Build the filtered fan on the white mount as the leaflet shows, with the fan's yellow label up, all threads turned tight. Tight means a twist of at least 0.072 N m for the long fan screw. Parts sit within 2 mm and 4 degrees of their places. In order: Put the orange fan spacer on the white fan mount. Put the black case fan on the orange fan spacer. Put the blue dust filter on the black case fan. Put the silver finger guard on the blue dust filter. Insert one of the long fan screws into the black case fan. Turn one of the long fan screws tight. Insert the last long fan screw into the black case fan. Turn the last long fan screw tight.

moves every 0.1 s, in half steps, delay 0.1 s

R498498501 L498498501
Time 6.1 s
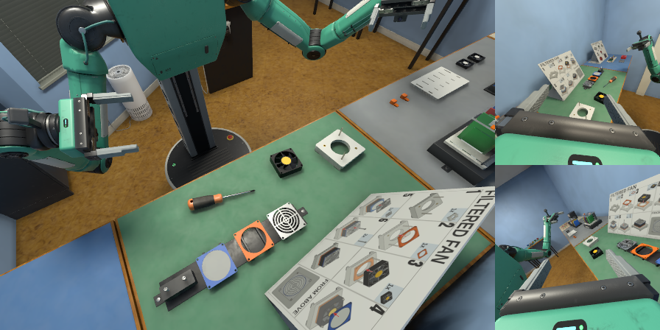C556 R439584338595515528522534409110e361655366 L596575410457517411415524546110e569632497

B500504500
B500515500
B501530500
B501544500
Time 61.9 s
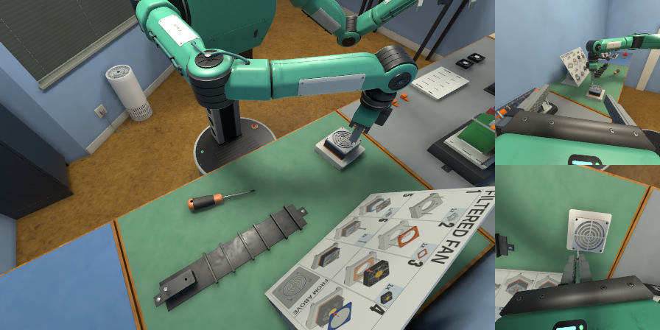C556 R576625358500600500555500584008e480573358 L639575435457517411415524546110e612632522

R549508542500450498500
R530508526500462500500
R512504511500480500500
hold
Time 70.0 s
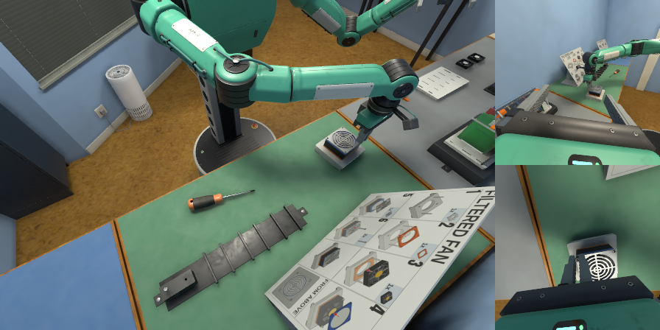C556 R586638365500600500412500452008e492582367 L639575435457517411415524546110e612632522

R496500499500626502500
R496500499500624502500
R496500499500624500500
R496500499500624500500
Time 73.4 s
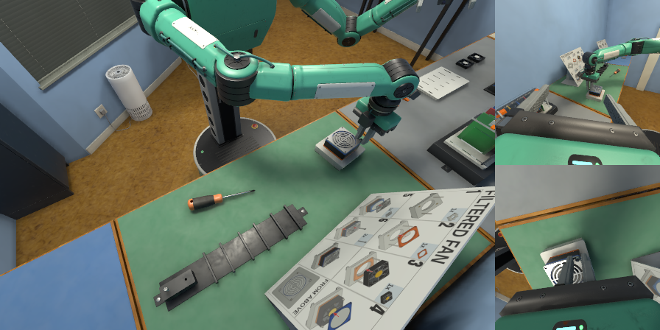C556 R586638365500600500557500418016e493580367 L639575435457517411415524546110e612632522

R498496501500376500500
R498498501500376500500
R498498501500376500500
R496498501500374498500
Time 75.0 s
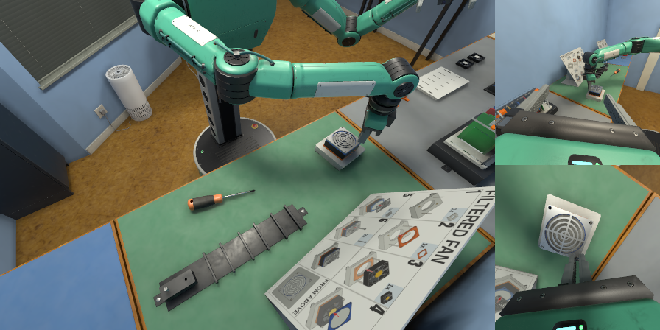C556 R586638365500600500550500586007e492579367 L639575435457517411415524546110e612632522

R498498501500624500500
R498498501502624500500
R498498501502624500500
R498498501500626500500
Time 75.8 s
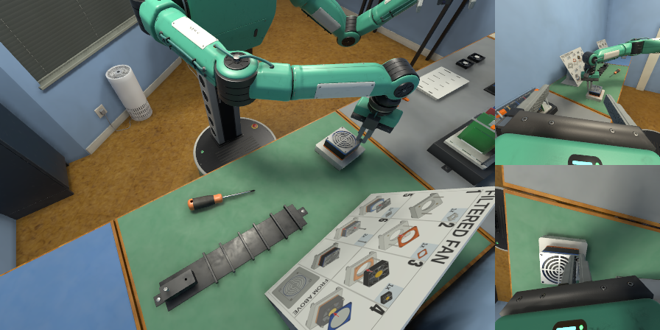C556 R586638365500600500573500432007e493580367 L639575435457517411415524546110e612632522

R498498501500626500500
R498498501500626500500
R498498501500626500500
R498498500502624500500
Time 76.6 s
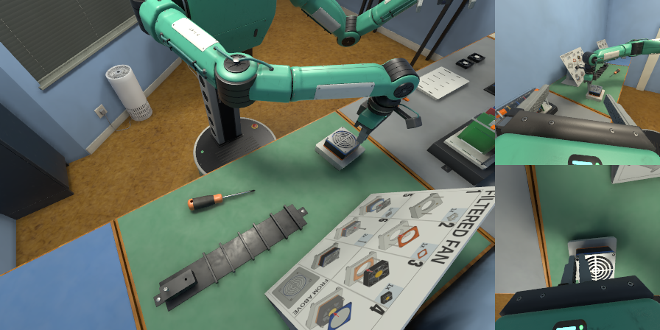C556 R586638365500600500417500444007e493582367 L639575435457517411415524546110e612632522

R498498500500626502500
R496498501500626500500e505512503
R496498499500626500500
R496498499500624500500
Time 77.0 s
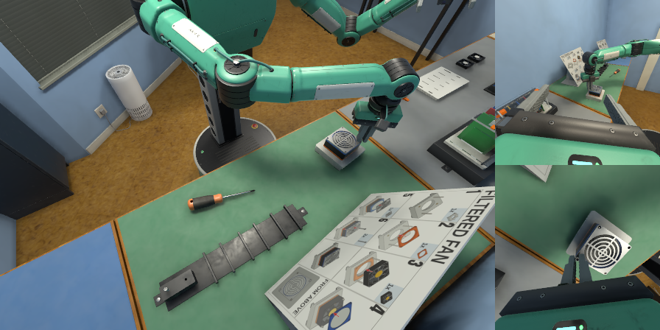C556 R586638365500600500404500530007e493583367 L639575435457517411415524546110e612632522

R496498501500624500500
R496498501500616502500
R496498501501576502500
R496498501502530500510
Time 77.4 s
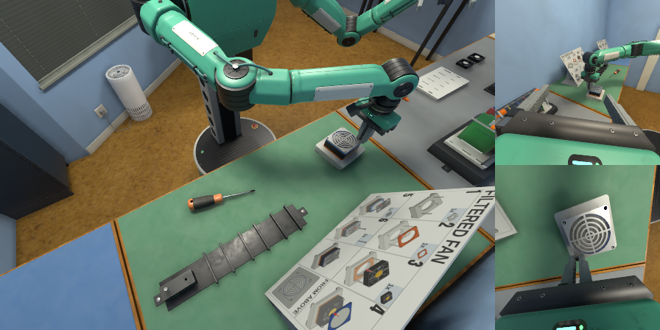C556 R586638365500600499461501592007e493585368 L639575435457517411415524546110e612632522

R496498501500506500509
R496498501500500500500
hold
hold
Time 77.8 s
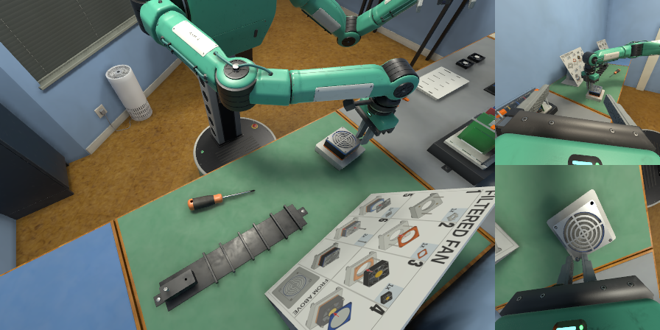C556 R586638365500600500474500597017e493585368 L639575435457517411415524546110e612632522

hold
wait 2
R498498501500450500500
R498498501500400498500
R498498501499378498500
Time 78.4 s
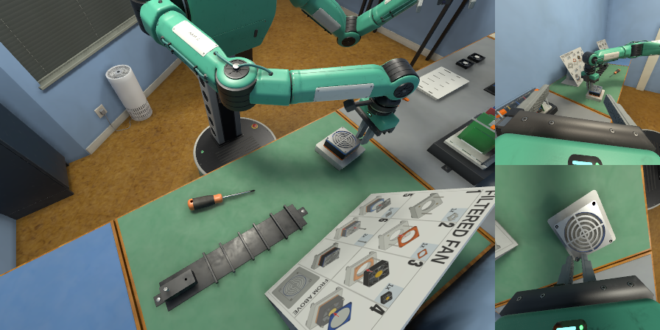C556 R586638365500600500462500593016e493585368 L639575435457517411415524546110e612632522

R496496499499376498500
R498496501500376500500
R498498501500374500500
R498498501500374498500
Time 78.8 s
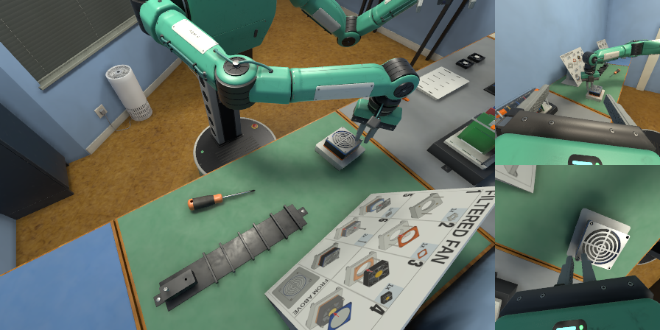C556 R586638365500600500404500530016e493583367 L639575435457517411415524546110e612632522

R496498499500376498500
R496498501499374498500
R498498501499374498500
R498496501500376498500
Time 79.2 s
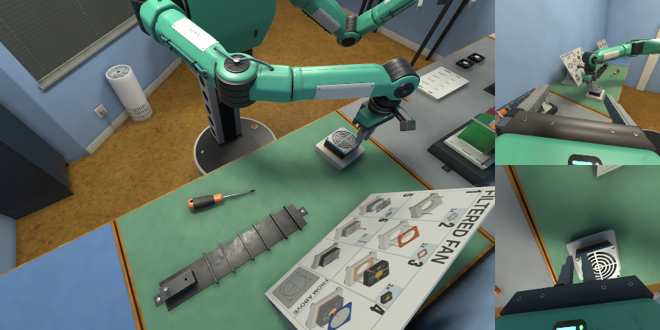C556 R586638365500600500418500443016e493582367 L639575435457517411415524546110e612632522

R498498501500376500500
R498498501500374500500
R498498501500374498500
R496498501500376498500
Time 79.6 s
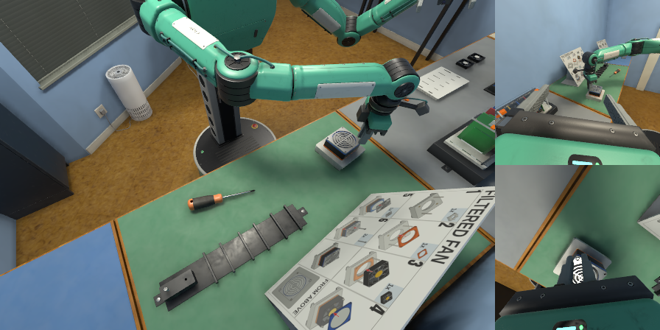C556 R586638365499600500494500400016e493581367 L639575435457517411415524546110e612632522

R496498501499376498500
R498498501499376498500
R498496500500374500500
R498496500500376500500
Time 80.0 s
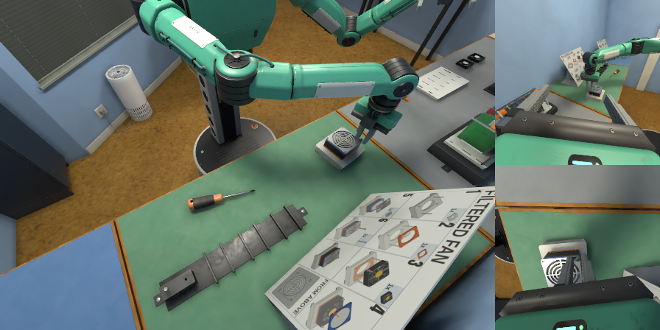C556 R586638365500600499574499432016e492580367 L639575435457517411415524546110e612632522

R498498501500376500500
R496498501500376498500
R496498501500374498500
R496498501500376498500
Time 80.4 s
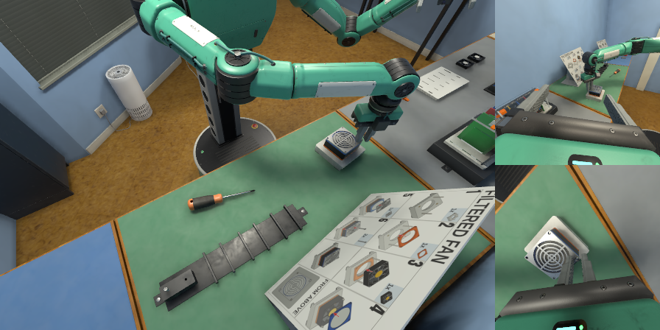C556 R586638365500600500599500516016e493579367 L639575435457517411415524546110e612632522

R498498501498374500500
R498498501498376500500
R498498501500382500484
R498498501500424500500
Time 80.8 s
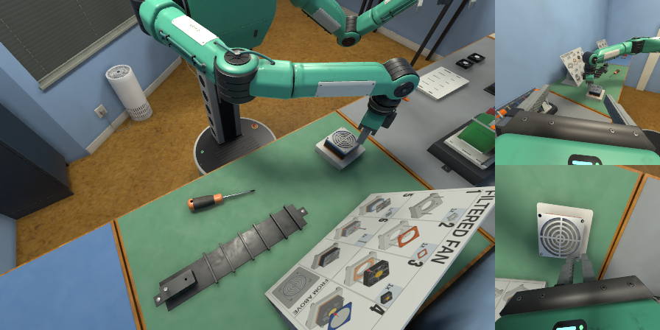C556 R586638365500600499550501587016e493578367 L639575435457517411415524546110e612632522

R498498501500470500500
hold
R498498501500508498500
R498498501500552498500e503512503
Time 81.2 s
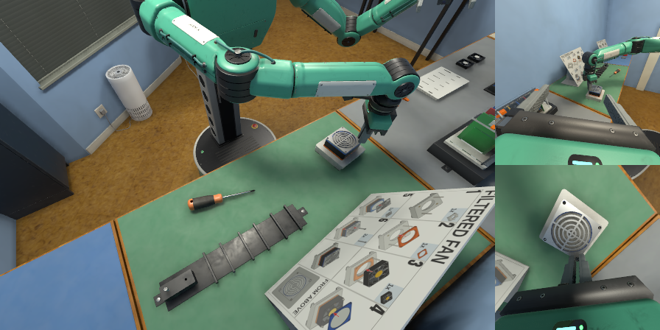C556 R586638365499600500517500598007e493578367 L639575435457517411415524546110e612632522

R498498501500596500500
R498498501500620500500
R498498501500622500500
R498498500502624500500
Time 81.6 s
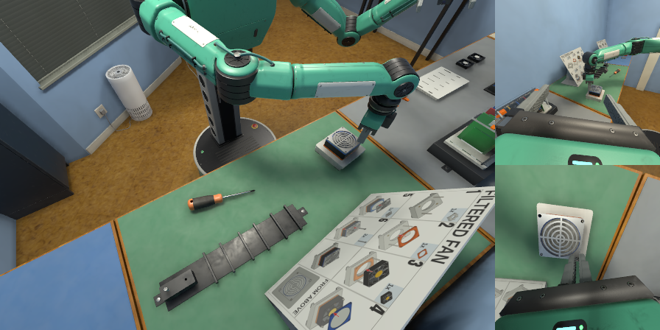C556 R586638365500600499568500574007e493579367 L639575435457517411415524546110e612632522

R498498500502626500500
R498498500500626500500
R496498501500624500500
R496498501500626500500
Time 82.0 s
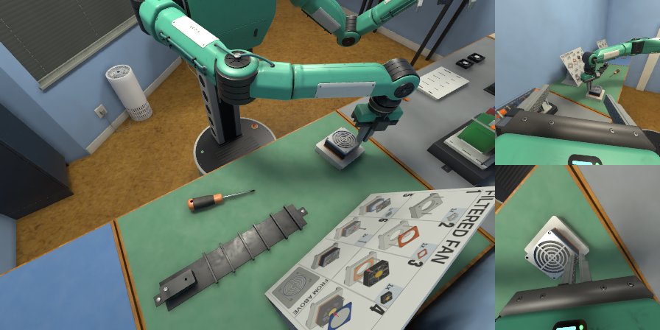C556 R586638365500600500600500493007e493580367 L639575435457517411415524546110e612632522

R496498501500626502500
R496498501500624502500
R496498501500624502500
R496498501500624500500
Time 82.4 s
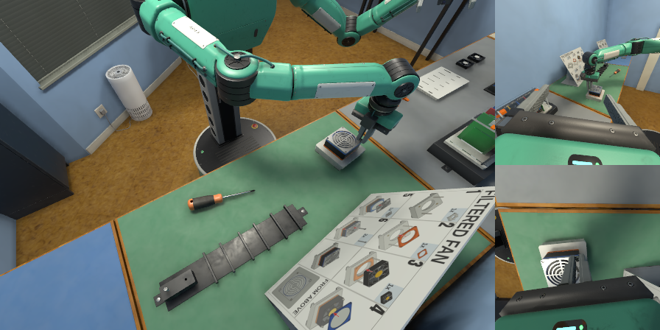C556 R586638365500600500557500417007e493580367 L639575435457517411415524546110e612632522

R496498501500624500500
R496498501500626500500
R496498501502626500500
R496498501502626500500e507512506
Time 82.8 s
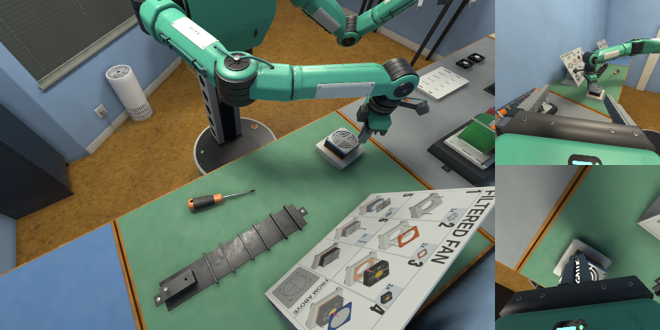C556 R586638365500600499471499404007e493581367 L639575435457517411415524546110e612632522

R496498501501624502500
R496498501500624502500
R496498501500624502500
R496498501500624500500
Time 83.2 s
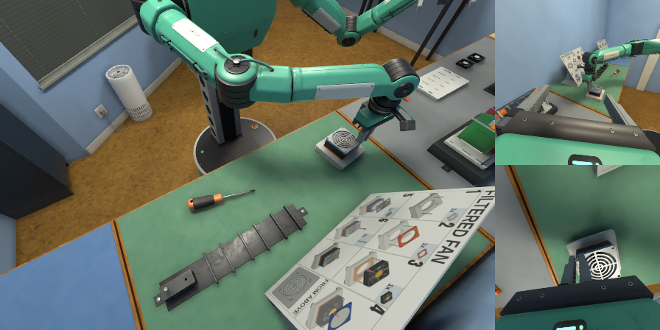C556 R586638365500600500407500463007e493582367 L639575435457517411415524546110e612632522

R496498501500624500500
R496498501502626500500
R496498501502626500500
R496498501501624502500
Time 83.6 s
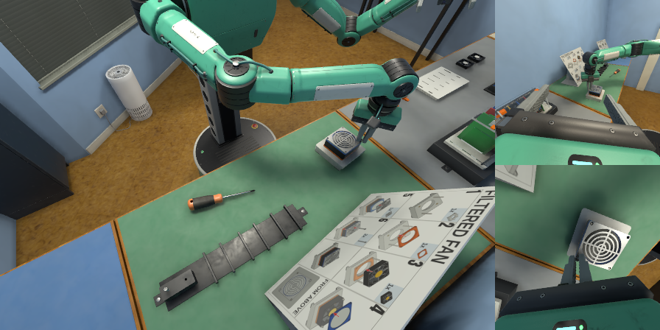C556 R586638365500600500413501550007e492583367 L639575435457517411415524546110e612632522

R496498501501616502500
R498498501500576502500
R498498501500530500510
R498498501500504500509
